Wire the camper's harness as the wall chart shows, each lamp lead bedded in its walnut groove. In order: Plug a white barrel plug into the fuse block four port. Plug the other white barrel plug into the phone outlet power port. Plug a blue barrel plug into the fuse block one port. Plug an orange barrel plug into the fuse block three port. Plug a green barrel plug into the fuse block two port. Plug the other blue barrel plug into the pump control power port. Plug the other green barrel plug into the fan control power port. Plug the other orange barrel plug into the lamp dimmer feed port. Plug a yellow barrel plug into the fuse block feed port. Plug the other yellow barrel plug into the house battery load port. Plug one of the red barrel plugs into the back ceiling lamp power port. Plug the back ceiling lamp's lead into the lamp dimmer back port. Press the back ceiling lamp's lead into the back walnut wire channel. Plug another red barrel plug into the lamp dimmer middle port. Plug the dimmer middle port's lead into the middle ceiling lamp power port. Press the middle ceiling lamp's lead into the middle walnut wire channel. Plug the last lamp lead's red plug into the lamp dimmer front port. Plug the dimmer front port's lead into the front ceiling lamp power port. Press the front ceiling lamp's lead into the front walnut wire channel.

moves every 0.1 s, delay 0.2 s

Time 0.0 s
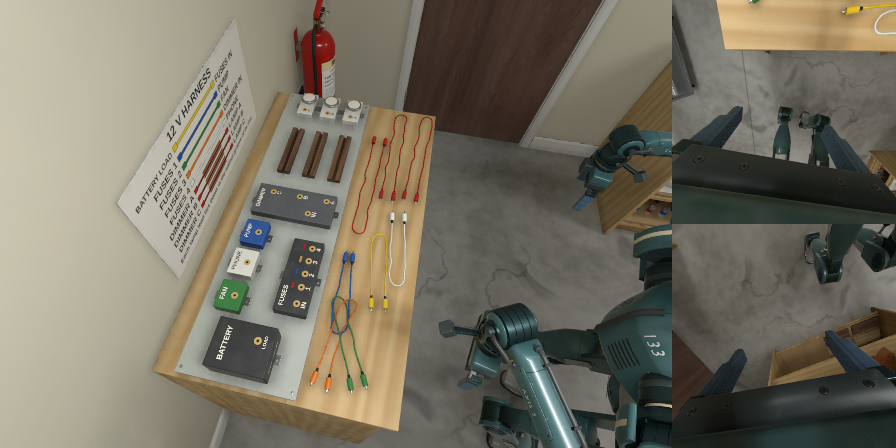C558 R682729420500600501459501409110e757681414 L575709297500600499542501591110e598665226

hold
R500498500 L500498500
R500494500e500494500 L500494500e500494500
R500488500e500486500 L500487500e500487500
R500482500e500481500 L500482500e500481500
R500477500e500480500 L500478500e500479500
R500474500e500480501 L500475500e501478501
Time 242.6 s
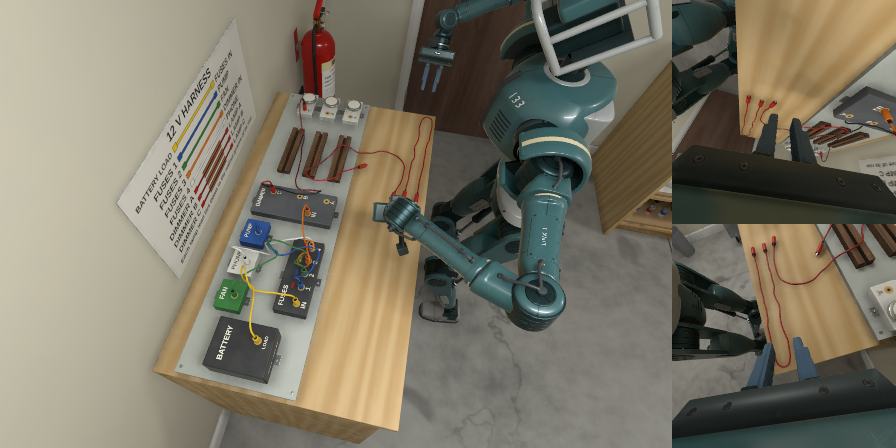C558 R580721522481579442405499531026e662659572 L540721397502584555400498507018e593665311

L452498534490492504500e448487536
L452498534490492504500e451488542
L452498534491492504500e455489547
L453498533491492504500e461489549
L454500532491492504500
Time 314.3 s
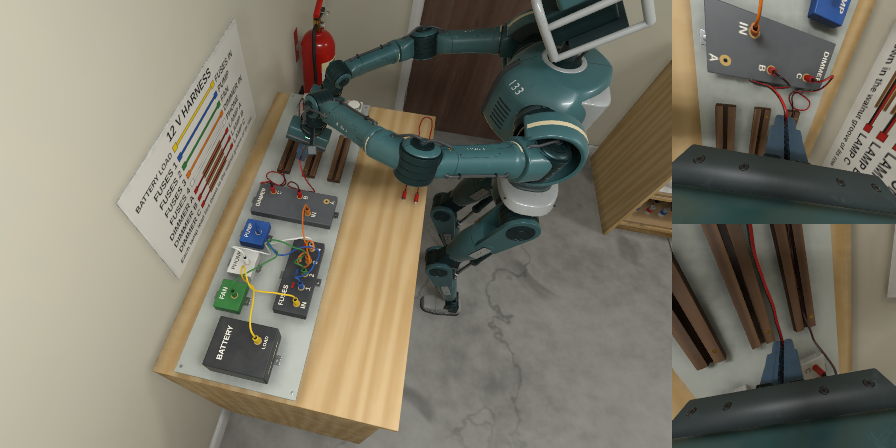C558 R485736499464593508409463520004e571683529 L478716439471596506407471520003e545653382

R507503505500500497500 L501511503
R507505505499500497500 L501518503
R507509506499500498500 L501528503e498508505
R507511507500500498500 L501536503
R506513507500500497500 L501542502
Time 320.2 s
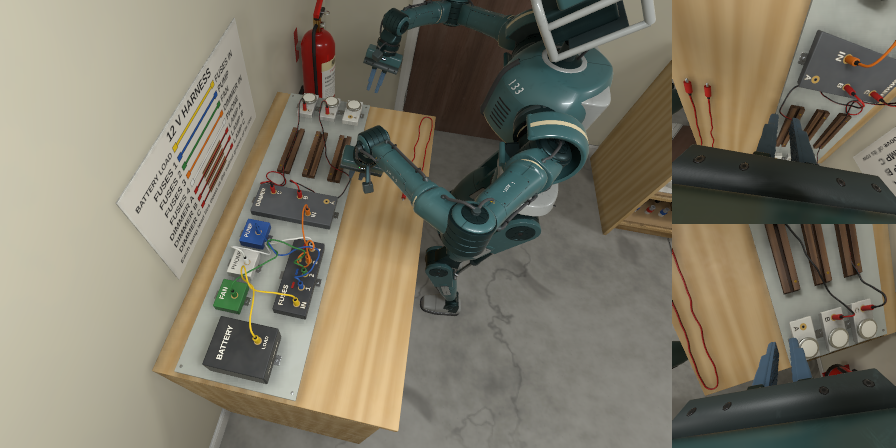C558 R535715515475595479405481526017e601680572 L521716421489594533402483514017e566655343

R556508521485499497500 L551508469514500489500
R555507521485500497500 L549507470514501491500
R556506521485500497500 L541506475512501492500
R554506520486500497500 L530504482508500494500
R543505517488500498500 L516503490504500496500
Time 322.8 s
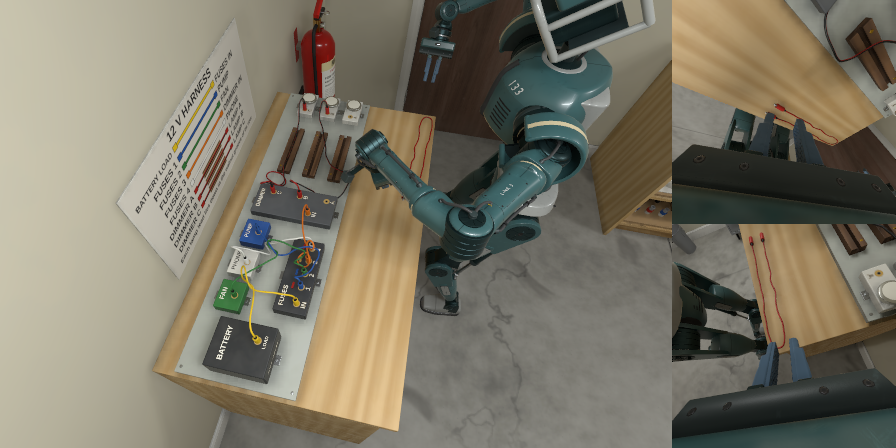C558 R583721534481579442405500530017e663660584 L537718421524594525481479596028e564658344

L485497516497526510500
L485498516497526510500
L484498516497526510500
L483500518497526510500
L479507523497526510500
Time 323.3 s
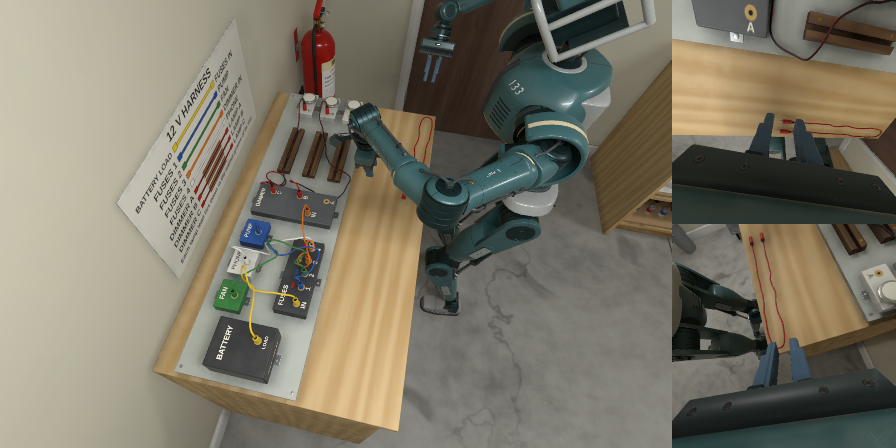C558 R583721534481579442405500530017e663660584 L529717430515598509533486593028e554654358

L475515528497524509500e485501536
Re502504501 L474527532498516506500
L475536532499508503500
R500500500499500500500 L479534526
L485526518
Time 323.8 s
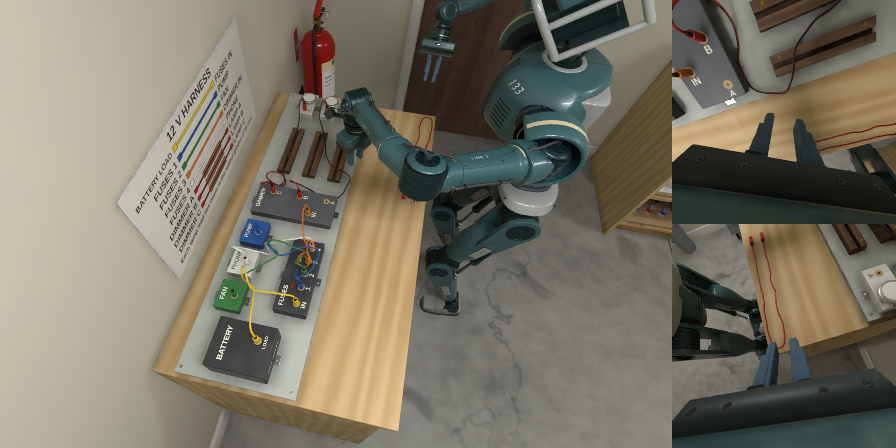C558 R583721534481579442405500530017e664660584 L517723443502600500571499571028e546655376

L492513509
hold
L500500500
hold
hold
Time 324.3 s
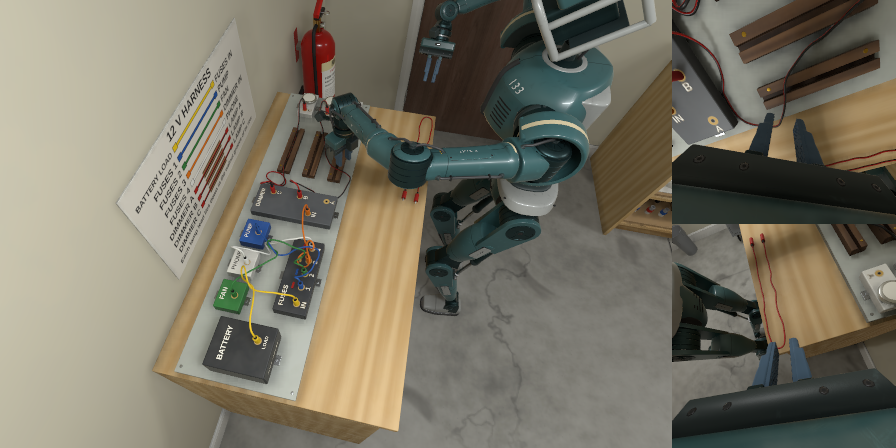C558 R583721534482579441405500530017e664660584 L510734452501600500573500569028e543662387

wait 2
L500505500
L500510500
L500515500
L500519501
L501521501
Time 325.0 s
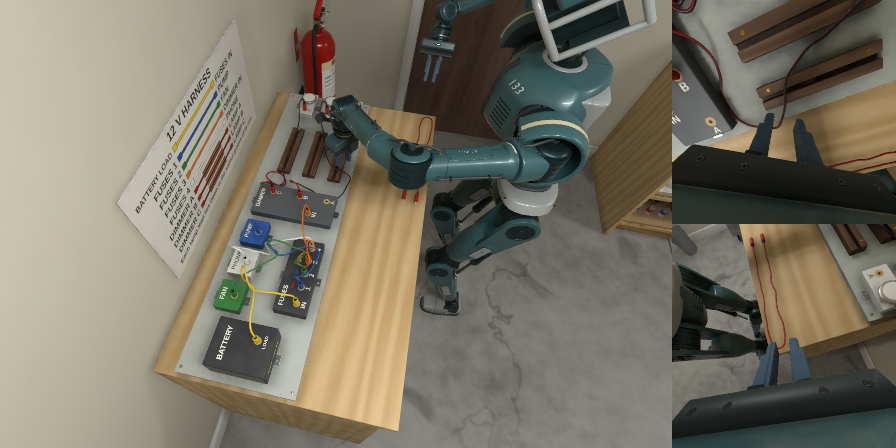C558 R583721534482579441405500530017e664660584 L510736452501600500572500569028e543663387

L501520501
L500516500
L500511500e500502502
L501506500
hold
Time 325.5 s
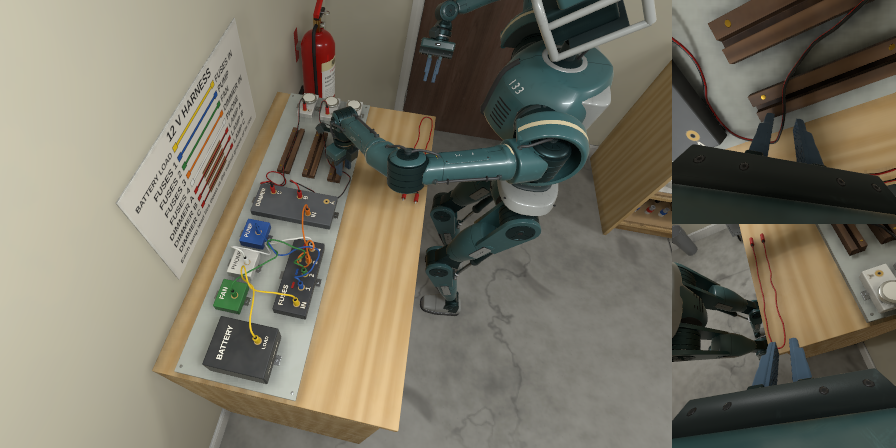C558 R583721534482579441405500530017e664660584 L510746452501600500573500569028e543669389

L500500500
hold
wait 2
L500500500500500500472
hold
hold
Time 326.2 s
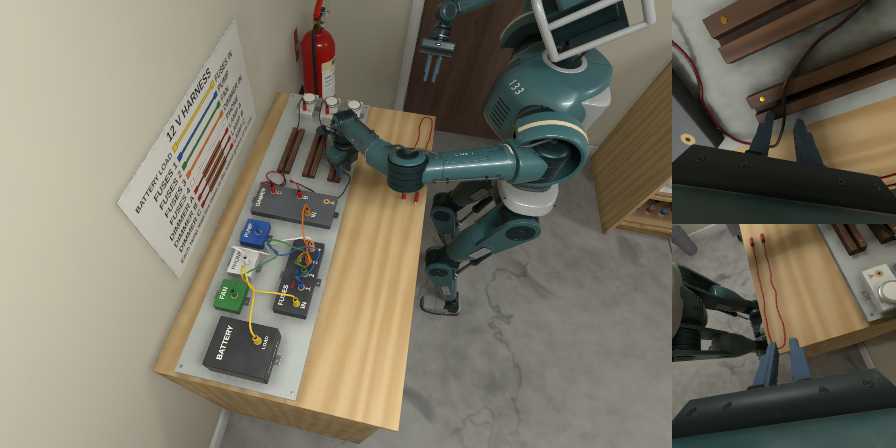C558 R583721534481578441405500530017e664661584 L511748452501600500572500569028e543668389

hold
hold
hold
L500498500
L500487500
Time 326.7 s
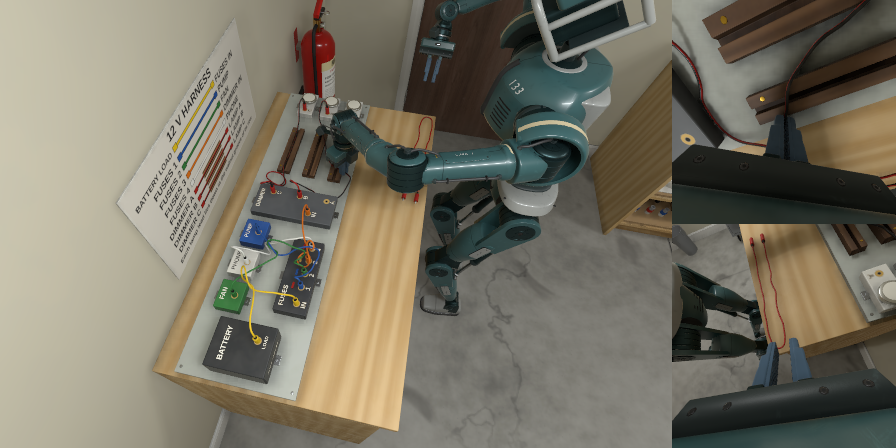C558 R583721534482579441405500530017e664661584 L511748452501600500572500569003e543668389

L500473501500501501500
L498459503500504502500
L496451505499509502500
L494448510499514503500e501473507
L493451513499519505500e502473509
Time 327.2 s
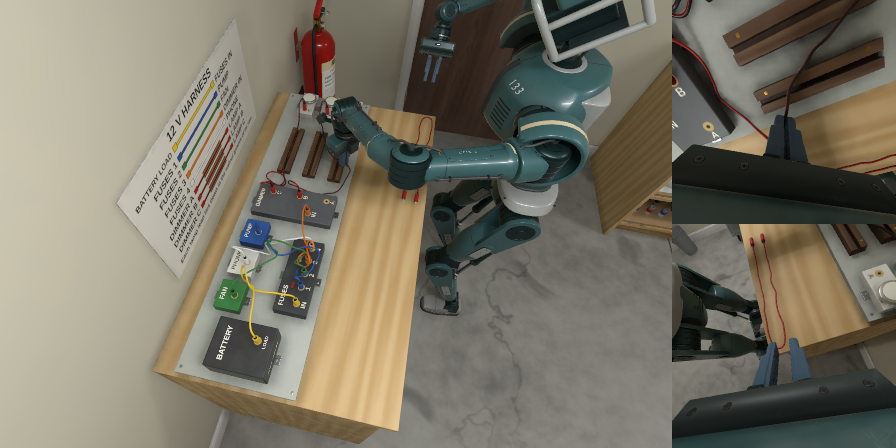C558 R583721534482578441405500530017e664661584 L510734453499600500575501566003e543663387

L491454514498521506500e503476511
R498500499501500500523 L490455515498521506500e503479513
R489500493504500500500 L490454515498522507500e504480511
R478502485507500501500 L491454515499522507500e504480512
R466504477511500502500 L491455515499522506500e505480513
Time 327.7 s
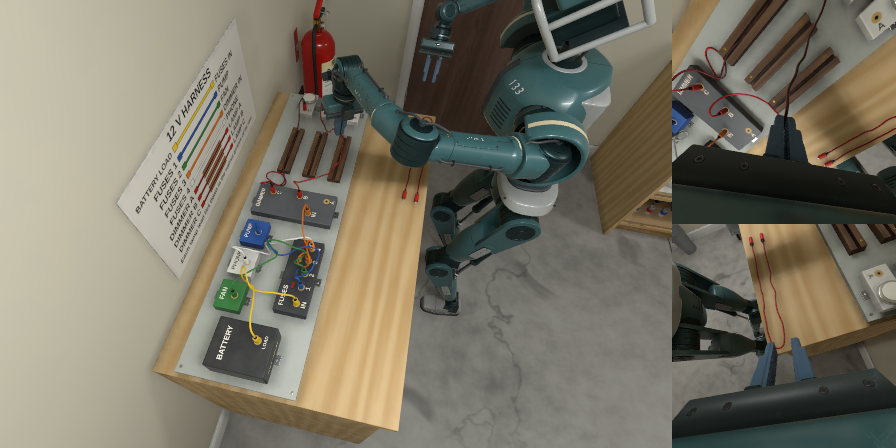C558 R582721533481579442405500530025e664661585 L505708460489599499593511534003e544650392

R456503471514500502500 L490455516498522506500
R451503467516500502500 L490455516498522507500
R449503467516501503500 L488460512499522507500
R449502467516501503500 L484483498500516505500
R451502467516501503500 L481510484500509503500
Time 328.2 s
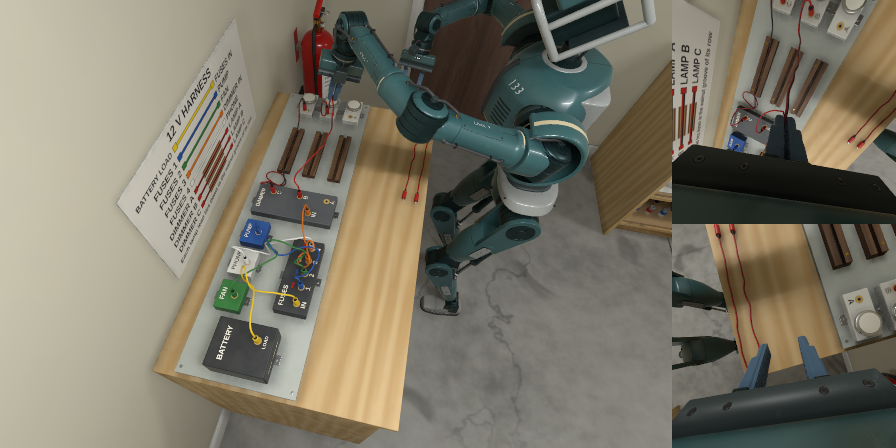C558 R557723517478591464405488528040e627682583 L499681469476597504596524488003e548638401

R450503467516500503500 L480527477500504502500
R450503467516500503500 L482532476e496513481
R451502467516500503500 L484532476500500501500
R453502469515500503500 L485532476
R462502475512500502500 L484532476
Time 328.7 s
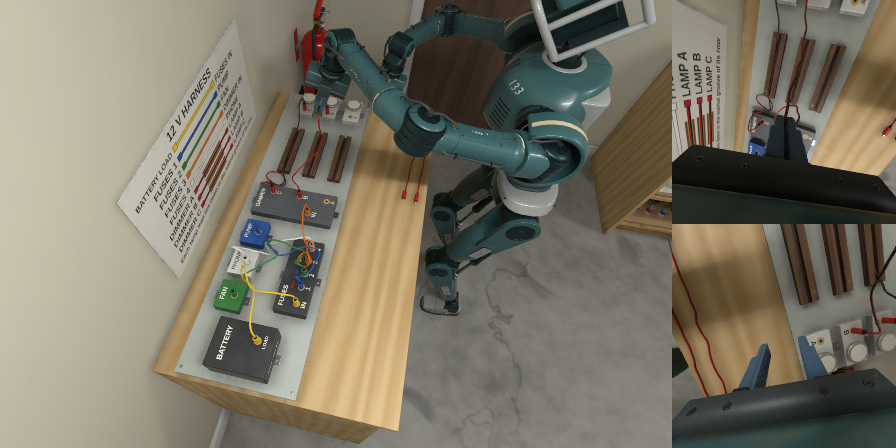C558 R533723500474596489406477524040e596686566 L490692459473596506594527480003e546643394

R473502483509500501500 L484532477500500501500
R485501492505500501500 L484532477
L485531477
R500501500 L488525481e500511491
L491517487e500504496
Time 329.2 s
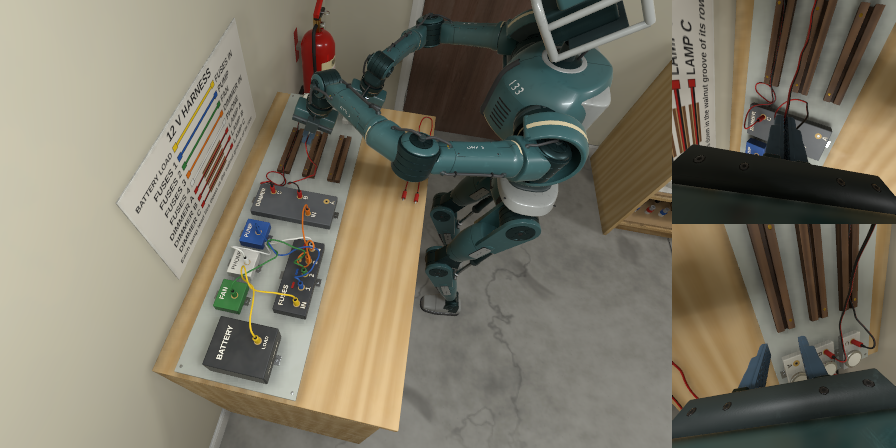C558 R518724489471596506407471520040e578683546 L482709446472596506594528480003e545653385

L495508493500500501500e500503497
hold
L500500500
hold
hold
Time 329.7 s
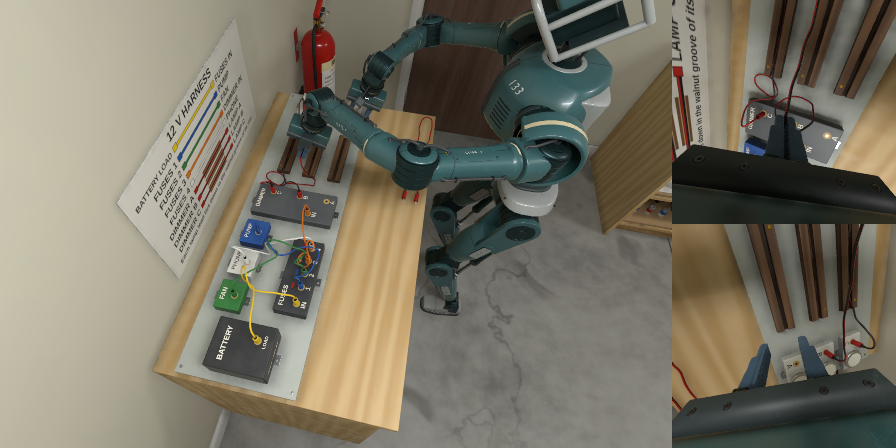C558 R518724489471596506407471520040e578683546 L478716441471596506593529480003e545657382

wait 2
R489501504500500501500
R475502507e495495493
R461503510501500502500e492494487
R452504513501500504500e489493482
R448506514501500504500
R452508513500500504500
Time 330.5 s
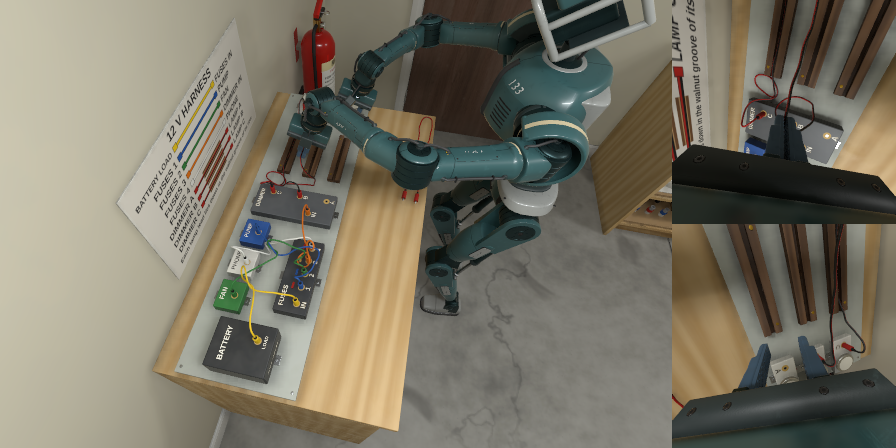C558 R508725492470595506407469520040e576681543 L478716441471596506593529480003e545656382

R463513510
R476517506500500502500
R486517503
R493513501
R497507500
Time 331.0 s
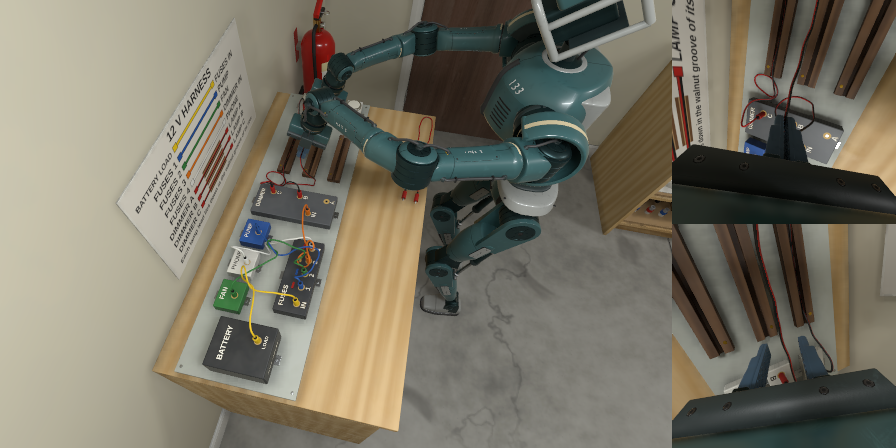C558 R486731498466594507408465520040e571681530 L478716441471596506593529480003e545656382

R499502500
hold
hold
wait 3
R503499501500500500480
R506498501
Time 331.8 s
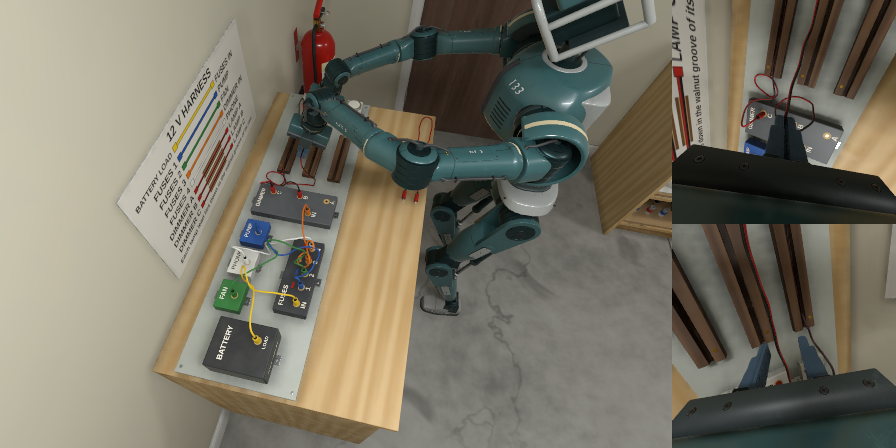C558 R484734498465593507409464520040e571682528 L478716441472596506593529480003e545657382

R505499501
R502500500500501500472
hold
hold
hold
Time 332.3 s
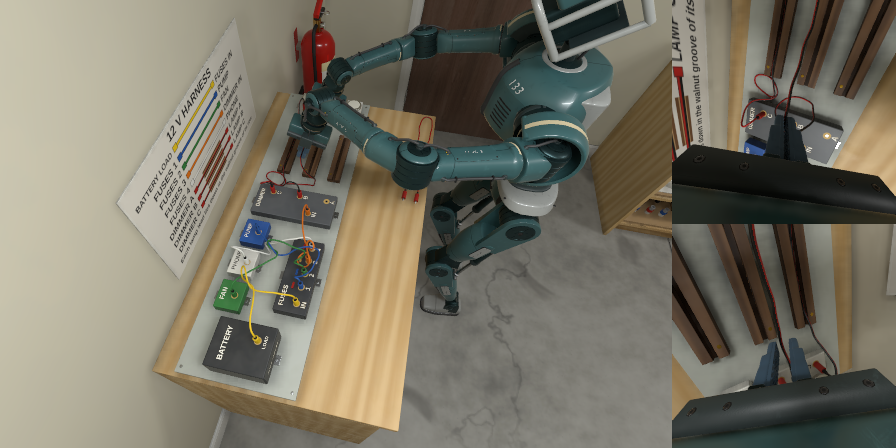C558 R486734499465593507409464520011e572683531 L478716441471596506593529480003e545657382

hold
R500500500
R501500501 L501500501
R503501503500499499500 L501502503
R504502504500499498500 L501504504
R504504505499500498500 L501511504
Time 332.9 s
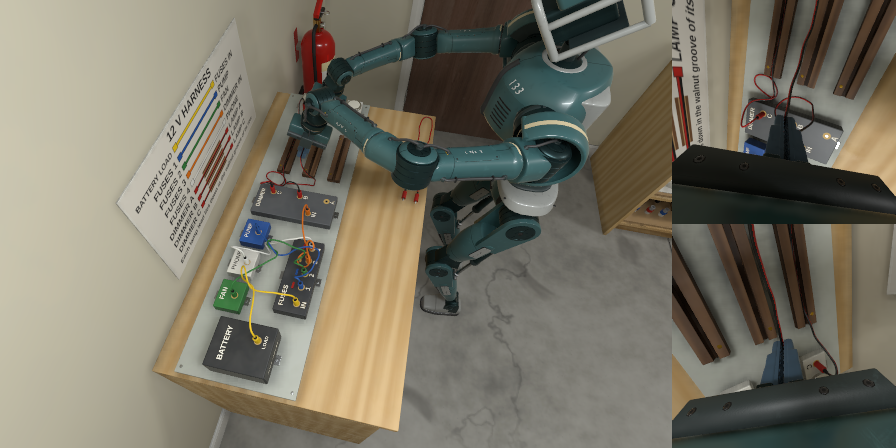C558 R486734499465593507409464520003e572683531 L479716442471596506594529480003e545657382

R505506506499501497500 L501518503
R505510507500500497500 L501528503500500499500
R505513506500500497500 L501536503
R505515506499500498500 L501543502
R504515506499500498500 L501543502e499519506
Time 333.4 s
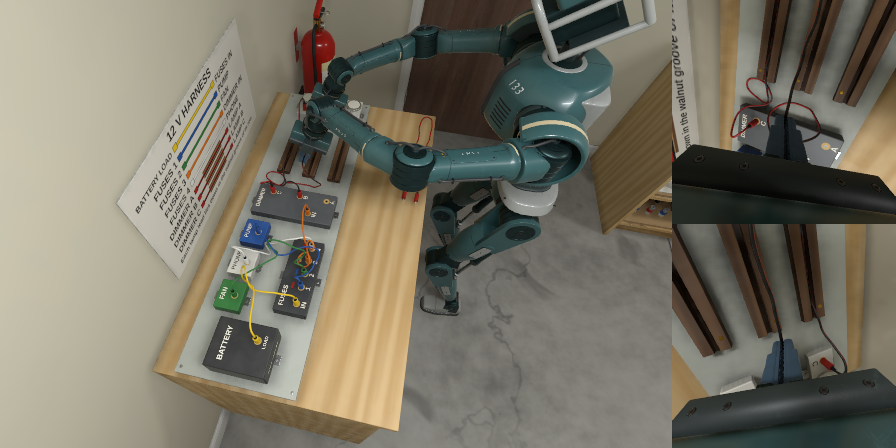C558 R489738502470595507407469520003e573684533 L479726444472596506594528480003e544661384

R504513505 L501537501e500515505
R503509503e501501503 L501526500
R501504502 L500513500
L500504500
hold
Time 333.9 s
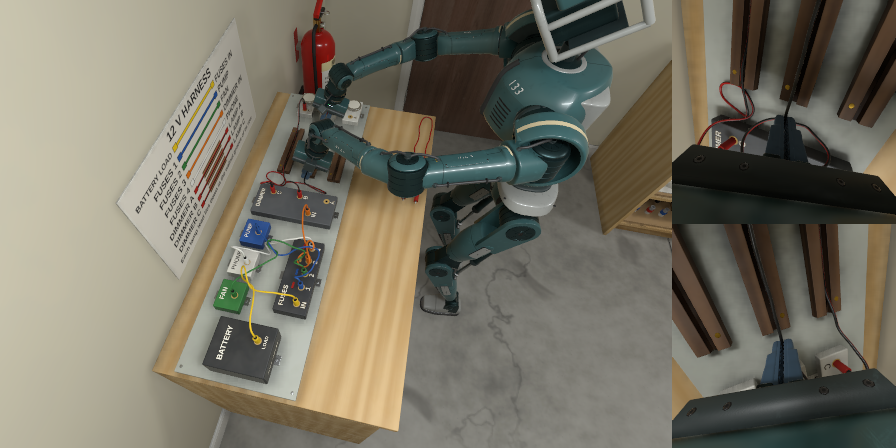C558 R491744504472596506406471520003e574687534 L480745444473596506594528480003e543670387

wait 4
L500500499
L500500498
L499500497
L499500496
L499500495
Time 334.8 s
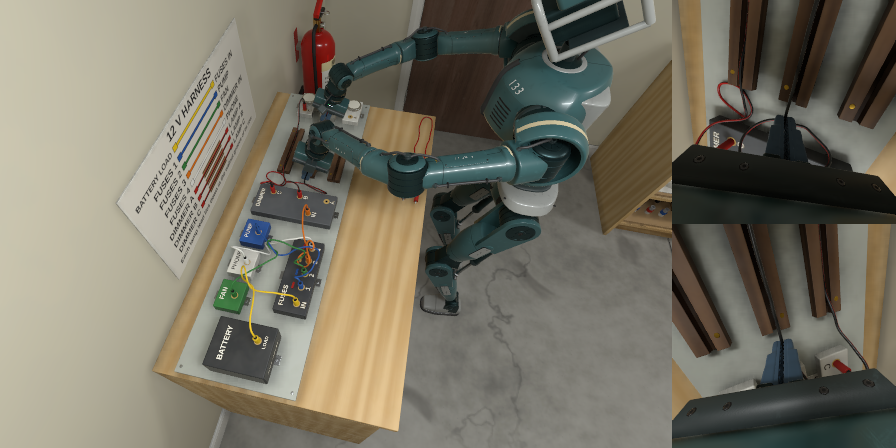C558 R491744504472596506406471520003e574687534 L480745444472596507594528480003e543671387

R500500501500500500500 L500500501
hold
hold
hold
L500500499
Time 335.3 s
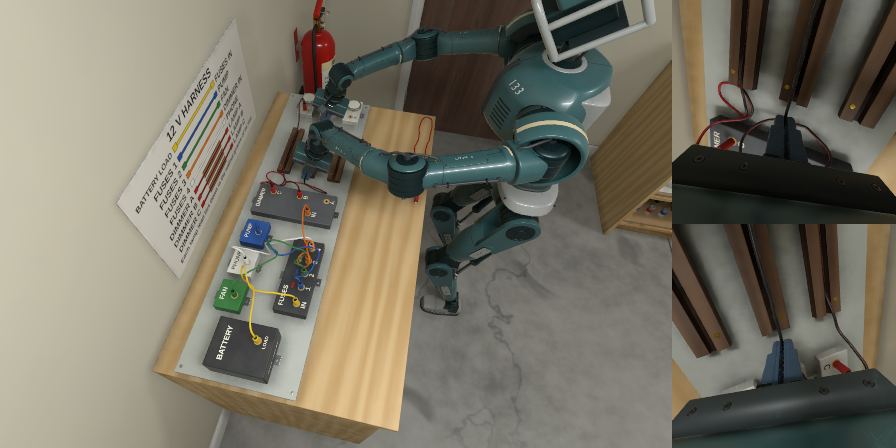C558 R491744504472596505406471520003e574687534 L480745444472596506594528480003e543671387

R500500500
R500501500 L500501499
R500503501 L500503500
R501505501501500500500 L501506500499499500500
R501506501 L501508500
R500507501 L501509499
R500507501 L500508499
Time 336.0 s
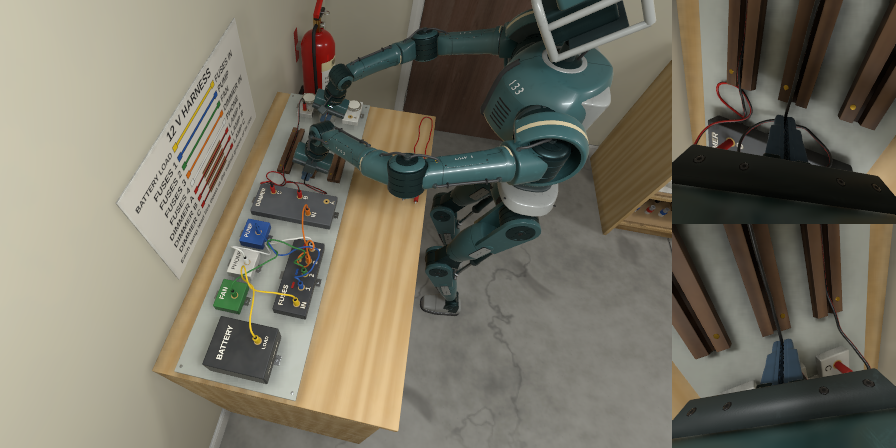C558 R491745504472596506406471520003e574687534 L480746444472596506594528480003e543671388

R500507500 L499507499
R500507501 L499507500
R500506501 L500507500
R500505501 L500506499
R500503500 L500504499
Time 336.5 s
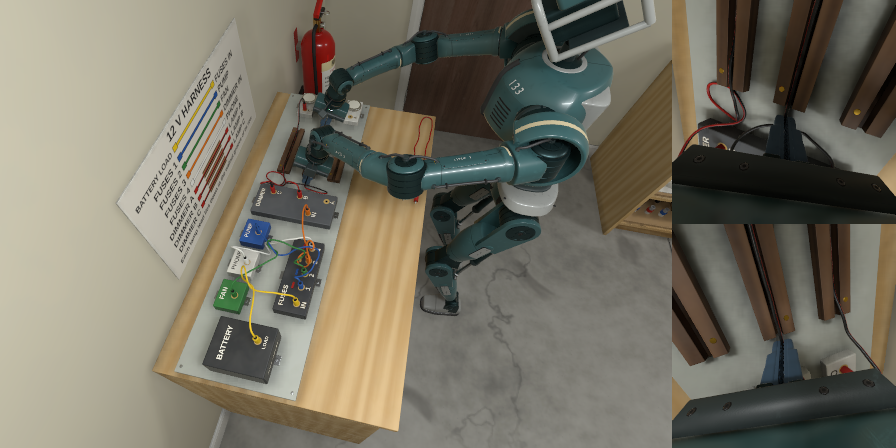C558 R491749504472596506406471520003e574689533 L480750444472596506594528480003e543674389

hold
hold
R500501500500500499514 L500501499500500500514
hold
R500500500
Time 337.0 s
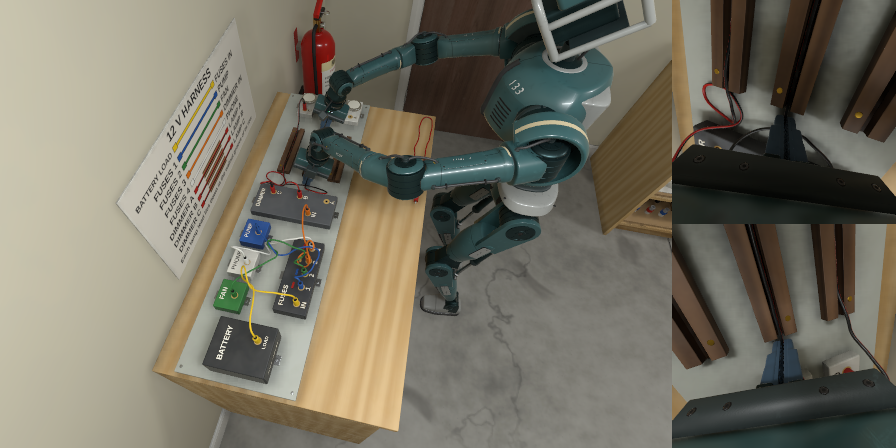C558 R491750504472596506406471520003e574690533 L480752444472596506594528480003e544675389

R501501499500500500500
R502498499 L503500499
R504491499 L505493499
R506480499 L507481499
R509469498 L510467499
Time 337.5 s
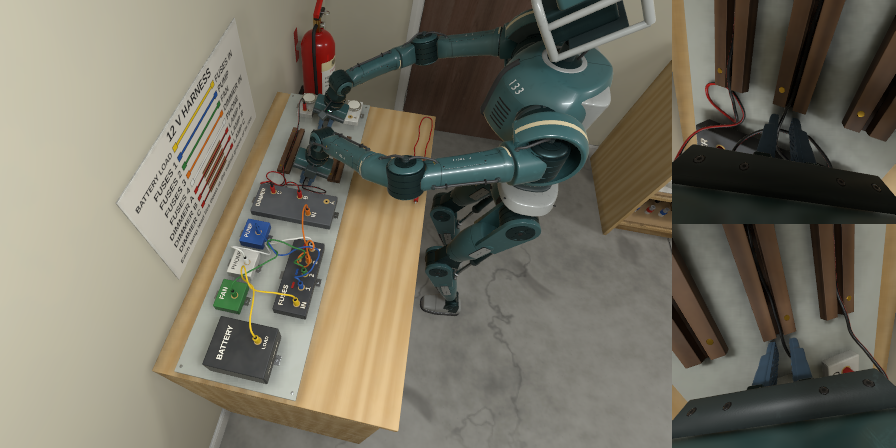C558 R491750505472596506406471520017e574690533 L480751444472596506594529480017e544674388

R512461497 L513458498e501474484
R514453497 L515451497e503470484
R517448498e502477517 L518446496500498499500e505468483
R523449499499500499500e505477520 L522446493499493498500
R532454503496500499500 L524452490498487497500
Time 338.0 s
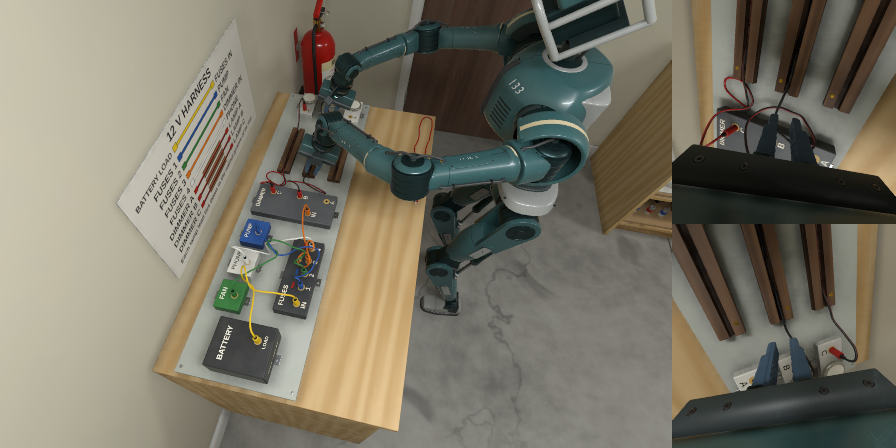C558 R496732503472596506406471520017e575683541 L486733443472596506594529480017e544663380

R544470511492500498500 L525471486497479495500
R551488517488500497500 L524489485496473494500
R555501520486500497500 L522499484496471493500
R556506521486500497500 L521503484496471493500e500495502
R556508522486499497500 L521504484496471493500e500495502
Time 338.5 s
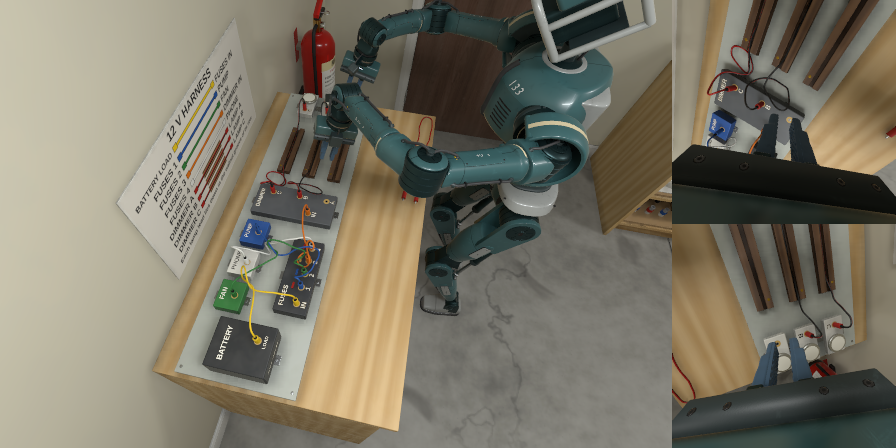C558 R516713507473596495406475523017e585679558 L498713437477597494597523509017e547652375

R555508521485499497500 L521503486496471494500
R556508521485500497500 L520503485496471494500
R557508521485500497500e572489528 L521503485496471493500
R556507521485500497500 L522503485496471493500
R555507521485500497500 L521503486496471494500
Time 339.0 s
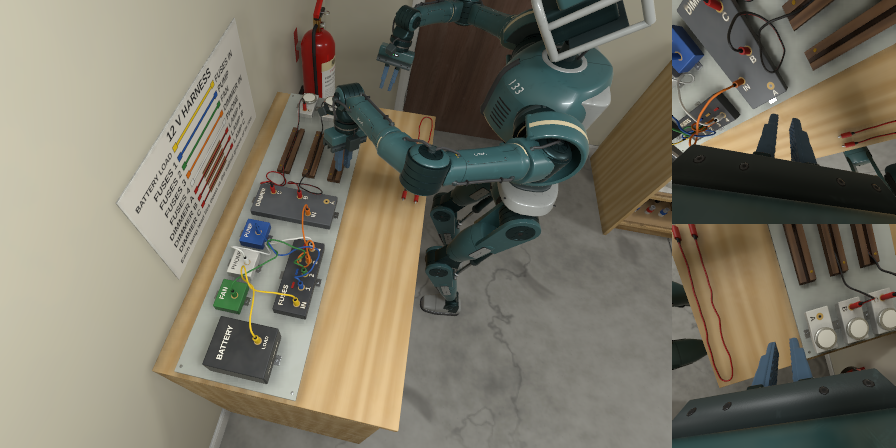C558 R546716519477593470405485528017e617683580 L510715428496598480580515558017e548650374

R554506521485499497500 L521503487496472494500e503500492
R551505520486500498500 L521502487496471494500
R539504515489500499500 L521502487497471494500
R526503510493500499500 L521503487499471494500
R511501505497500499500 L519503489502472494500
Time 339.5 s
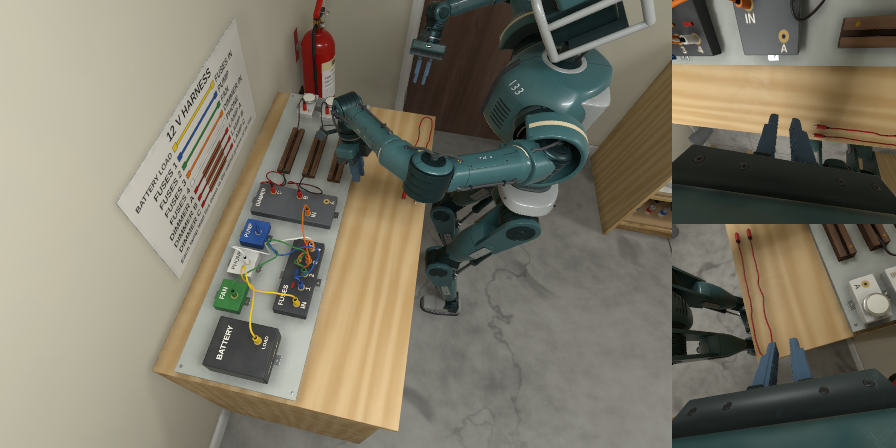C558 R576720531481582447405497530017e656666586 L521716421520595477540513591017e549651370

R503501502499500499500 L519503490504471495500
L520503490505471496500e517504469
L519503490505471496500e520504468
L518502491506471496500e523506467
L518502491506472496500
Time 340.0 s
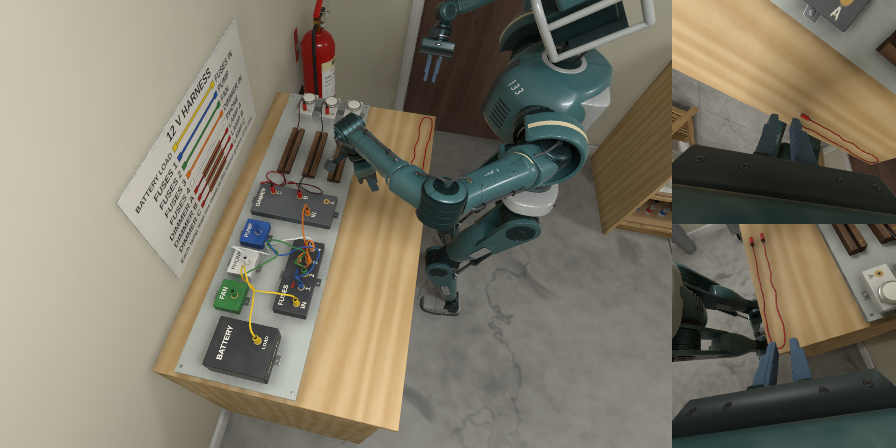C558 R583721534482579441405500530017e663660584 L533718414537593497487508599017e556655356

L518502490506471496500
L517503490507471496500
L516502490507472496500
L516502490506471496500
L516502490506471496500
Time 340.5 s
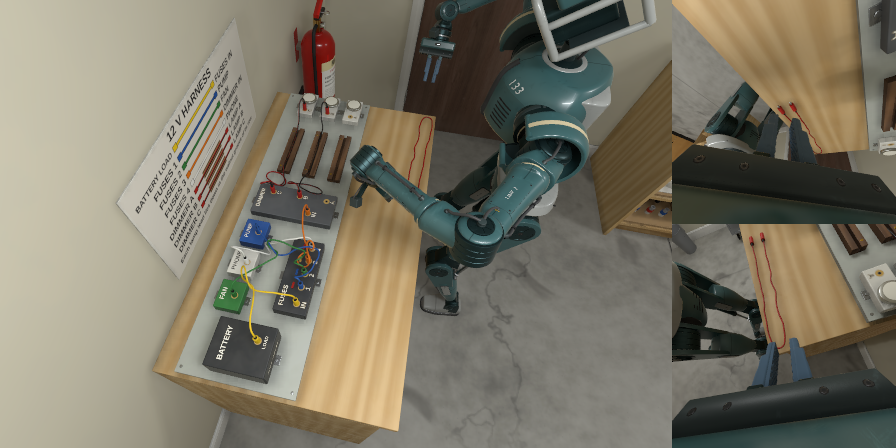C558 R583721534482579441405500530017e663659584 L542719409536589529438500578017e571659337

L515502490506472496500
L514502489506472497500
L513502489505474497500
L511502491504479497500
L507501495503486498500
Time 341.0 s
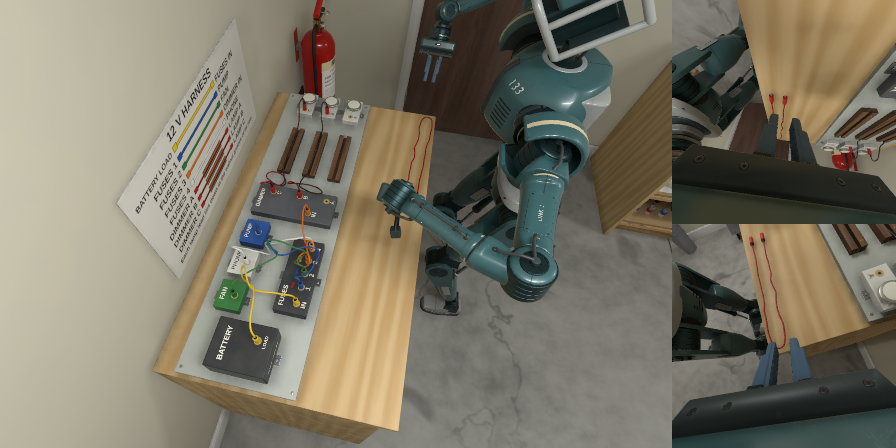C558 R583721534482579441405500530017e663659584 L551720404518582554406498534017e596666324

hold
hold
L500500500500500500500
hold
hold
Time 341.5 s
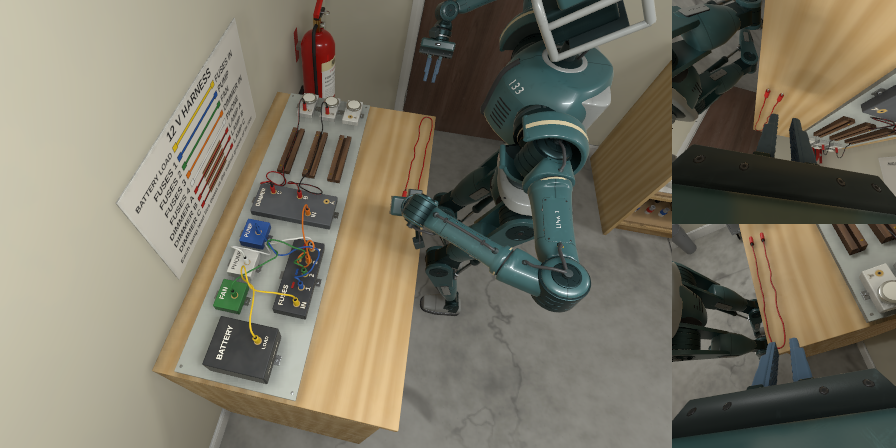C558 R583721534482579442405500530017e663659585 L554721402508579561401500512017e608668321

B500501500
B500505500
B500511500
B500517500
B500523500
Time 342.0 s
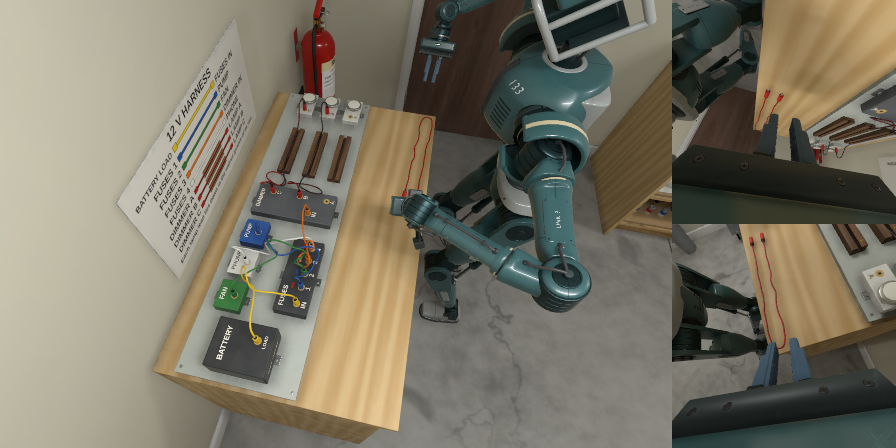C558 R583721533482579441405500530017e663659584 L554721401507579561401500512017e608668320

B501527500
B501531500
B500533500
B500534499
B500534499
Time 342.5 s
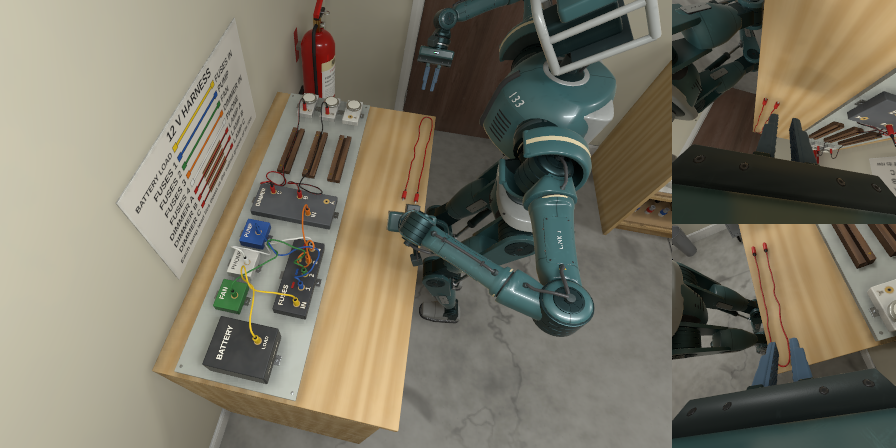C558 R580721520482579441405500530017e660659571 L551721388507579561401500512017e605668308

B501533500
B501530500
B500526500
B500521500
B500517500
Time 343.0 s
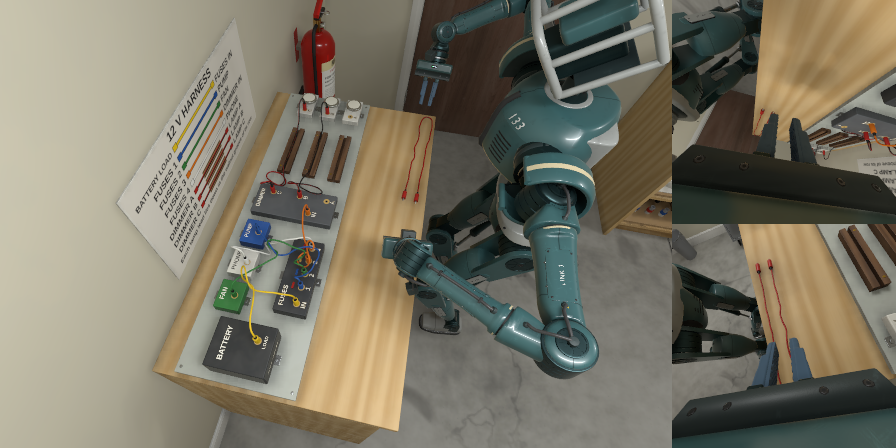C558 R576721503482579442405500530017e656659553 L547721370508579561401500512017e601668290

B500511500
hold
hold
hold
hold
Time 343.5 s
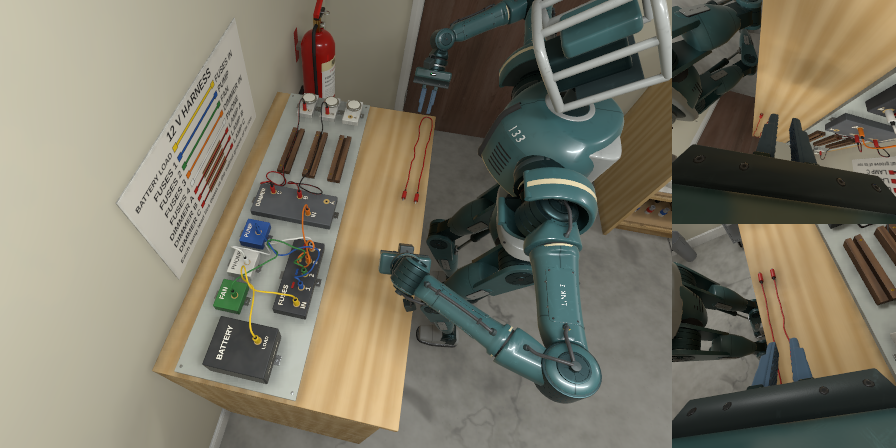C558 R574721495482579442405500530017e655659546 L545721363508579561401500512017e599668282

hold
hold
L500500500
hold
hold
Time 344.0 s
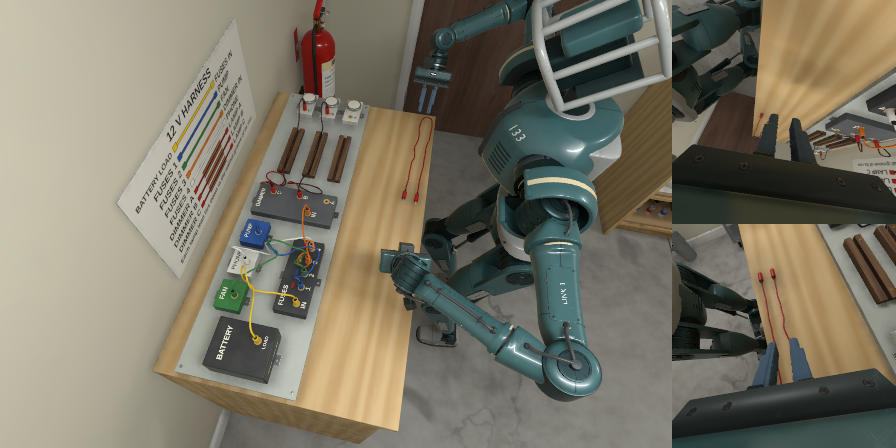C558 R574721495482579442405500530017e655659546 L546721363507579561401500512017e599668282

R497502490500500500507
R494505478500499500500
R490507465
R488509456500498500500
R487511451500498500500
R486513452
